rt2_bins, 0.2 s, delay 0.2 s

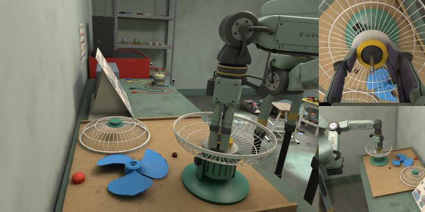R 667 147 141, 0 0 -100, 80 60 0, 55. Base. Camera 1044 502 380, -46 -82 -33, -88 48 5

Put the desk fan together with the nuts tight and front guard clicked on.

0 128 128 127 128 128 86 164 128 128 128
